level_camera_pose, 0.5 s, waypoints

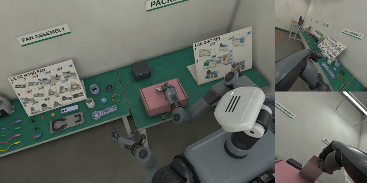R 54 1076 769, -26 50 83, -9 -87 49, 0, tips 18 42 122, 24 55 124, 6 57 124, -14 43 57. L -176 1051 494, -6 44 90, 100 1 6, 96, tips 17 13 122, 29 -106 123, 6 -107 125, -18 -107 121. Base. Camera 2004, -8 81 58, 99 10 0
R513769442474550583491413549000t500500500i500500500m500500500r500500500 L456763374494544590600501506096t500500500i500500500m500500500r500500500 B500500500

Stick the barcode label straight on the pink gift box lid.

R514773441473550582491414550000t501506498i500496499m500499499r500499501 Li500501500r500501500
